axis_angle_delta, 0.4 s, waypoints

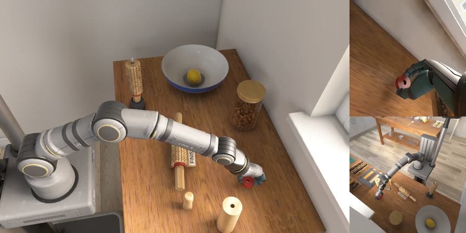R 681 -112 47, 0 0 -100, 98 -21 0, 32, tips 13 15 104, 20 60 105, 6 60 105. Base. Camera 352 -532 924, 12 64 -76, 98 -18 1

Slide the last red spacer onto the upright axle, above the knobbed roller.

position: -9.0 11.9 8.4; rotation: -0.01 0.03 1.00 7.9; gripper: 1.7; thumb: 0.1 1.2 -0.2; index: -0.1 -0.6 -0.1; middle: 0.0 -0.6 -0.2
base: 0.0 0.0 0.0
